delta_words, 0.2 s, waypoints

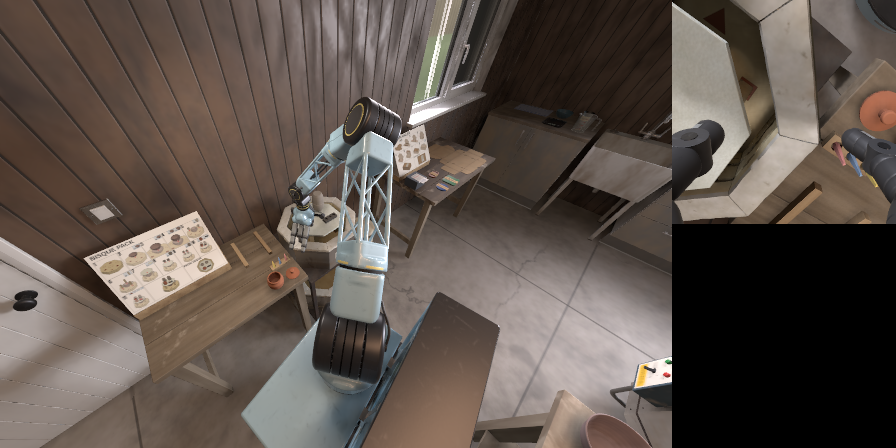R -152 862 776, -1 100 2, -28 2 -96, 99, tips 0 -62 176, 30 124 158, 0 60 179, -30 123 159. Base. Head -52 46. Camera 1032, 0 72 69, 100 0 0

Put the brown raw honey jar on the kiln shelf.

R left 33 down 10 near 49 tipnear 1 ccw 6 open 1t500500500i500501499m500500500r500502498 B500500500
